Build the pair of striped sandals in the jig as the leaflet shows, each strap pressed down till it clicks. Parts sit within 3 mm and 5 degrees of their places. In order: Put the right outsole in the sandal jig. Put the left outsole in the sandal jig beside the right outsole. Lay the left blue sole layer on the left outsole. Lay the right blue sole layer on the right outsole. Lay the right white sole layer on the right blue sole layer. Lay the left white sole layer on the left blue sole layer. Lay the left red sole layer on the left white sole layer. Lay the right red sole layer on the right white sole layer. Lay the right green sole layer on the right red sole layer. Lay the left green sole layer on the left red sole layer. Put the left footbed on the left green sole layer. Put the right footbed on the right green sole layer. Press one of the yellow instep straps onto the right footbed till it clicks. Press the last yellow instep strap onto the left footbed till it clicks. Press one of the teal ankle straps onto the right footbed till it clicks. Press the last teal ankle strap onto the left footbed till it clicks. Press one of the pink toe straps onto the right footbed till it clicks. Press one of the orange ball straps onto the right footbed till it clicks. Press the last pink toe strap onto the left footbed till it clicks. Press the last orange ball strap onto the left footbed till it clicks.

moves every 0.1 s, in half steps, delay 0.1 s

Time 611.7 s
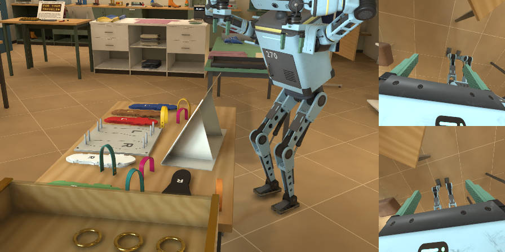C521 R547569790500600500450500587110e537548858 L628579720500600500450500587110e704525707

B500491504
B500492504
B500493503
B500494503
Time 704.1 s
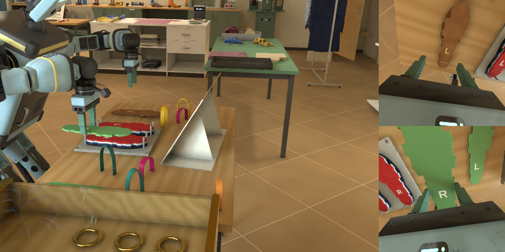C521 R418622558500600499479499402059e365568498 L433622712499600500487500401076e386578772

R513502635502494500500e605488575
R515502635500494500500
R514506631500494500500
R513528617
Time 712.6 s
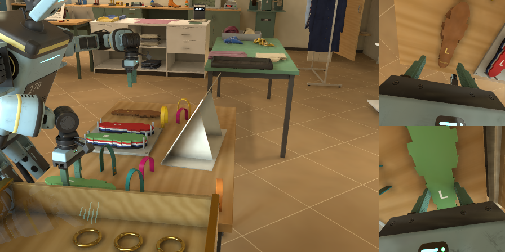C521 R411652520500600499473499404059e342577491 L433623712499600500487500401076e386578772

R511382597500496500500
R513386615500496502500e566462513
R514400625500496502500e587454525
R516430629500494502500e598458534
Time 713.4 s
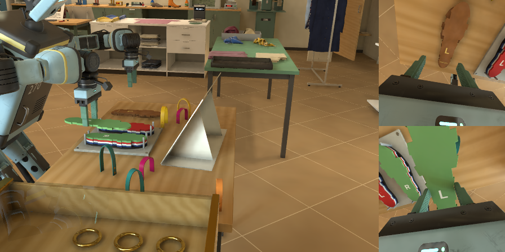C521 R417620570500600499479499402059e373563503 L433623712499600500487500401076e386578772

R518500627502496500500e592484585
R520500627502496500500e587486595
R520504625500496500500
R520516625500496498500
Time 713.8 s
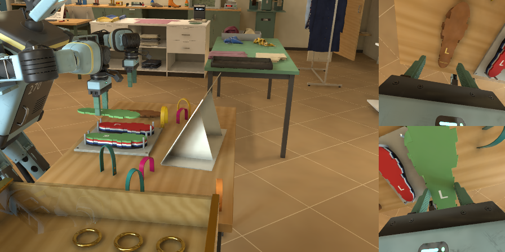C521 R421620598500600500482500402059e394559522 L433623712499600500487500401076e386578772

R520532627502496498500
R520556625502496500500e555528617
R521574620502496500500e543534614
R520564607502496498500e532538607
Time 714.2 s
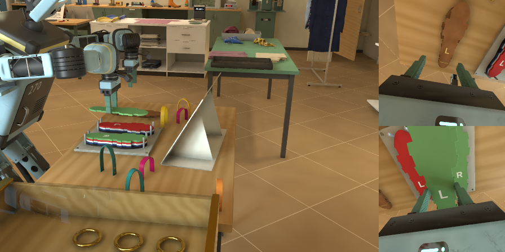C521 R425629626499600500484499401059e408562547 L433623712499600500487500401076e386578772

R515542587e517526583
R510532551502498498500e510524553
R509520523 L500498500500500498500
R503524506
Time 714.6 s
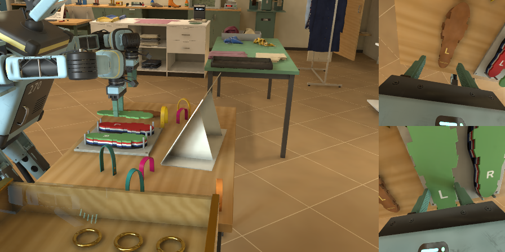C521 R427638642500600500486500401059e413568566 L433623712499600500487500401076e386578772

R502516502500500500500
R500514498
R500508498
hold
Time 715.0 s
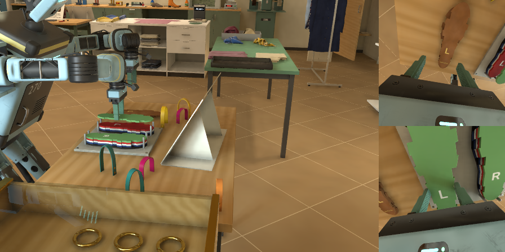C521 R428642642500600500486500401059e413571567 L433623712500600500487500401076e385578772

R502502500
hold
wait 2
R498500502
R498502504
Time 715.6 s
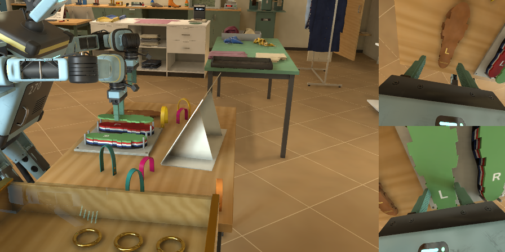C521 R428642642500600500486500401059e413571567 L433623712500600500487500401076e385578772

R499506506502498500500
R499512506
R500522504502500500500
R500528502
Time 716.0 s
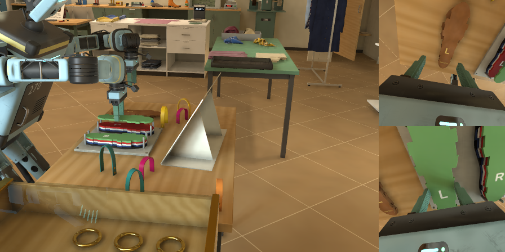C521 R427643643500600501487501401059e414572568 L433623712500600500487500401076e385578772

R500528500
R500524500
R500516500
R500508500
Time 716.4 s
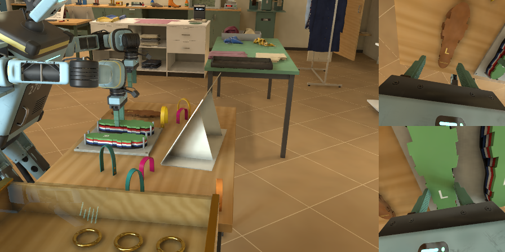C521 R428649643500600502487502401059e414576568 L433623712500600500487500401076e385578772

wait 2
R500502500
R500504500
R500506500
R500500500
hold
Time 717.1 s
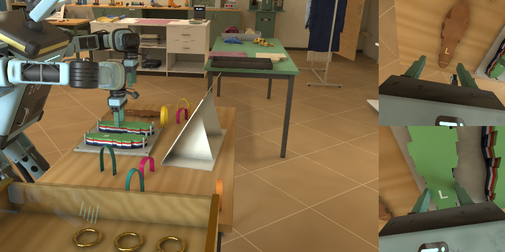C521 R428650643501600501487501401059e414576569 L433623712500600500487500401076e385578772

hold
hold
hold
hold
R500500500500500500517 L499510488
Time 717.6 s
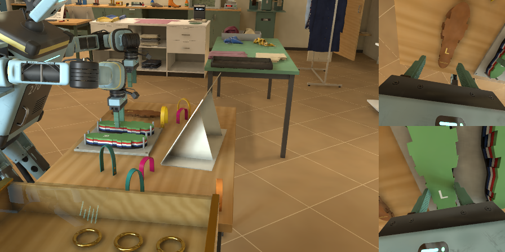C521 R428650643501600502487502401059e414576569 L433623712500600500487500401076e385578772

L495524476
R500492500 L495552470500500498500
R500480496 L495576470
R496450478 L496582482
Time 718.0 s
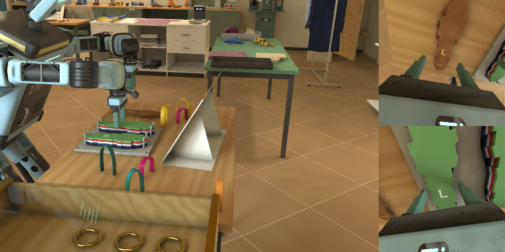C521 R428649643501600502487502401076e414576568 L432631707501600500487500401076e387580771

R491422455 L497568494
R487402421 L500542500
R480400393 L500518500
R478422376
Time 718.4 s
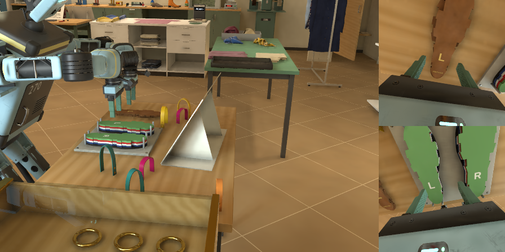C521 R426631630501600502487502401076e412567557 L432643706501600499488499401076e388585770

R478452372498498502500e447470379
R478478368e437488380
R478494370e429504387
R478500368e418508390
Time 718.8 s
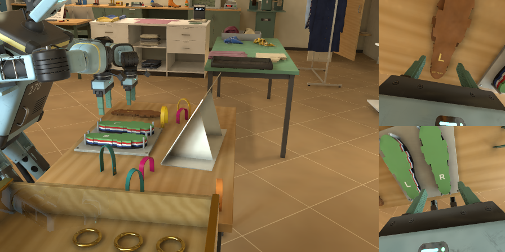C521 R421622602501600502488502401076e400561531 L431644706501600499487499401076e388585770

R480500367498500502500e408512397
R480500371e404514410
R480502369e397514421
R478502370e392518431
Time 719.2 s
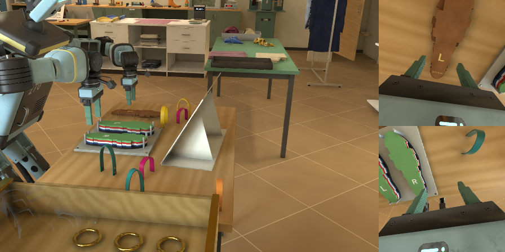C521 R416622573501600501488501401076e381563508 L431643705501600499487499401076e388585770

R478500376e393518441
R481500385
R486502407
R492502443
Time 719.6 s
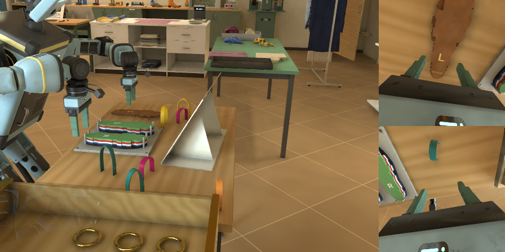C521 R412622547500600501488501401076e357567495 L431643705501600499487499401076e388585770

R497500472
R501500490
R500500496
R500500498
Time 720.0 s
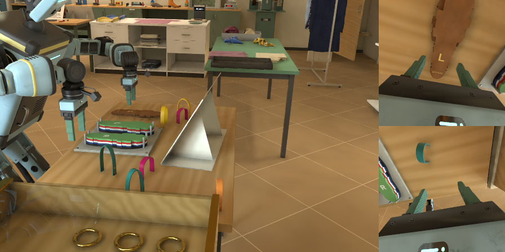C521 R411622541500600500488500401076e351569493 L431643706501600499488499401076e388585770

hold
hold
R500500500
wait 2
L502504498
L504512498502500500500
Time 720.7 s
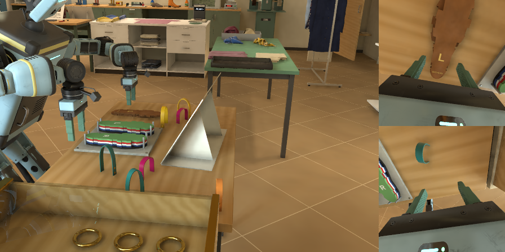C521 R411622541500600500488500401076e350569493 L431643705501600499487500401076e388585770

L504528500502502502500
L504544500
L502550500
L500548500
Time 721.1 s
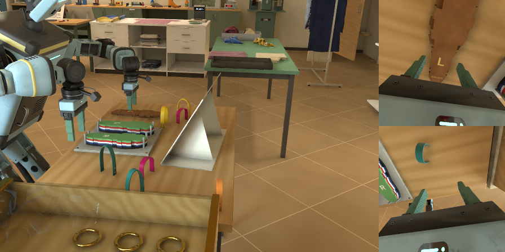C521 R411622541500600500488500401076e350569493 L432651705500600500487500401076e389588769

L500532500e502504498
L500518500
hold
hold
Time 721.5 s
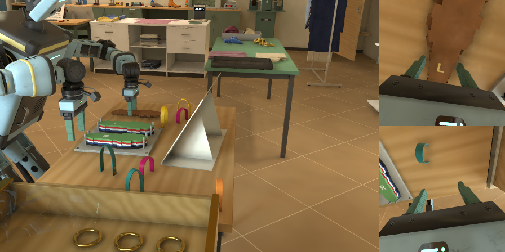C521 R411622541500600500488500401076e350569493 L432657705500600500487500401076e390589768

L500500500500500500469
hold
hold
hold
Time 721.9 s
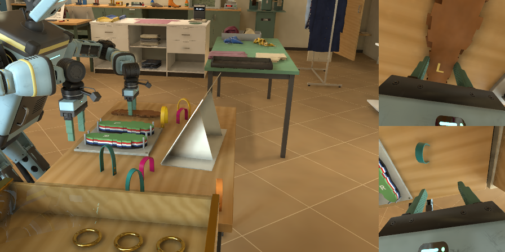C521 R411622541500600500488500401076e350569493 L432657705500600500487500401059e390590768

hold
hold
L500490500
L496476496
L484452484
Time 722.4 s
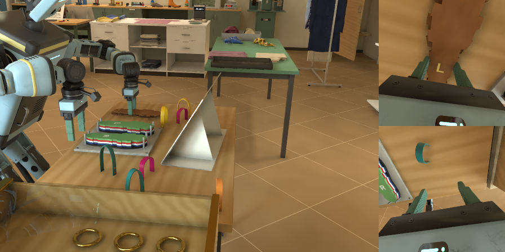C521 R411622541500600500488500401076e350569493 L432655705500600500487500401058e390589768

L470430465
L453432437
L442448412
L449472397e572508442
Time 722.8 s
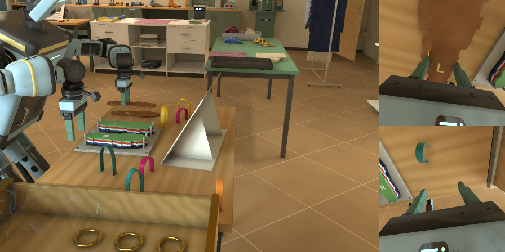C521 R411622541500600500488500401076e350569493 L424642695500600501487501401058e393587767

L464490389
L480498386498500500500
L493500384
L513500382
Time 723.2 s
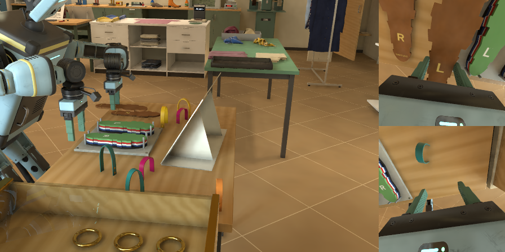C521 R411622541500600500488500401076e351569493 L417640671500600500487501401058e410591751

L529500382e562504385
L539498397e546498400
L541498419
L531500448
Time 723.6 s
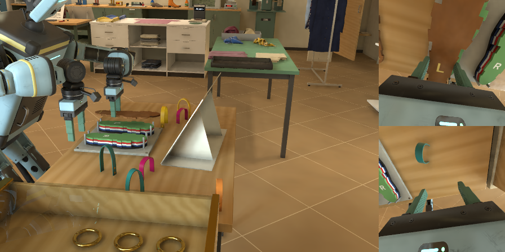C521 R411622541500600500488500401076e351569493 L424640647500600501487501401058e423593726

L516504476
L507506493
L504506500
hold
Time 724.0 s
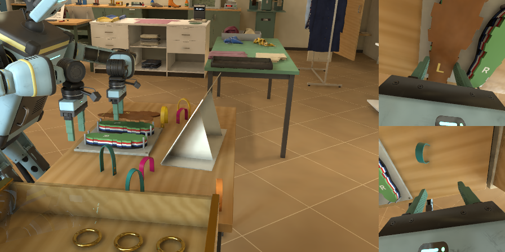C521 R411622541500600500488500401076e351569493 L427641642501600500487500401058e425593719

L500502500500498500500
hold
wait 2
L500500502
L500500504
